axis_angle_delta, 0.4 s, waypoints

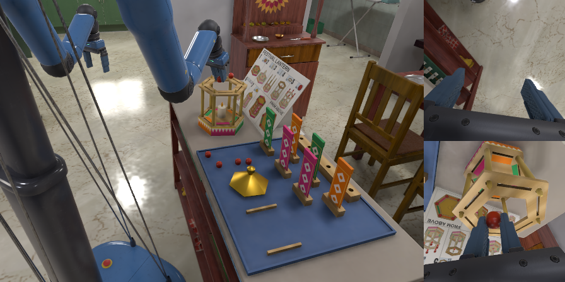R 640 -123 1063, 41 -4 -91, 8 100 -1, 22. L 482 418 1044, 0 0 -100, 0 100 0, 94. Base. Camera -376 -631 1535, 72 38 -57, 49 -87 3

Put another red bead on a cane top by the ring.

right position: 6.9 6.6 0.8; rotation: 0.62 -0.75 0.24 0.3; gripper: 1.7
left position: 0.0 0.0 0.0
base: 0.0 0.0 0.0
